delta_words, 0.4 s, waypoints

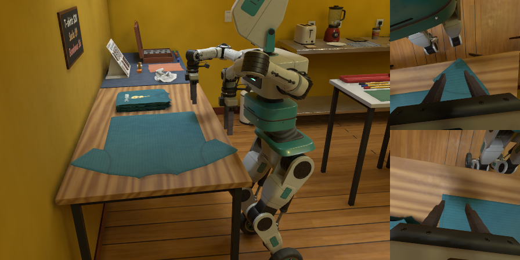R -19 635 1833, 0 100 0, 14 0 -99, 64. L 143 633 1403, 0 100 0, 14 0 -99, 58. Base. Camera 734, -1 41 91, 100 2 0

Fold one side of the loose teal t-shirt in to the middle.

R left 1 down 74 away 12 tipaway 0 L right 12 down 76 near 10
